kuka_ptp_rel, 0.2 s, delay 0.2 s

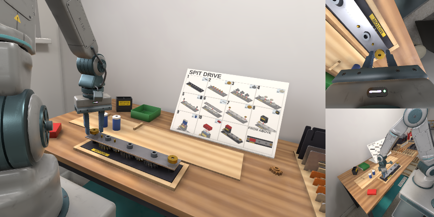R joints -49 22 -28 132 20 30 126, 392 146 914, 0 -1 -100, -86 51 -1, 35. Torso joints 532. Base. Camera -69 -311 1220, 87 38 -32, 43 -90 9

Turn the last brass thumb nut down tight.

PTP_REL {A1 5.18, A2 -0.67, A3 5.71, A4 -0.12, A5 -4.03, A6 -0.08, A7 -18.83}
